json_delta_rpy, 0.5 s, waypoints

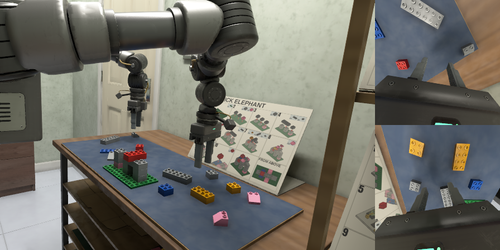R 560 -200 868, 0 1 -100, -95 -31 0, 50. L 595 322 871, 0 0 -100, 75 66 0, 50. Base. Camera 44 -755 1127, 61 77 -19, 79 -61 8

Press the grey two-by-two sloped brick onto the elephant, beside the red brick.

{"right": {"position": {"x": 0.0, "y": -0.7, "z": 0.2}}, "left": {"position": {"x": 40.6, "y": 78.8, "z": -18.7}, "rotation": {"roll": 0.1, "pitch": -0.2, "yaw": 36.7}}}
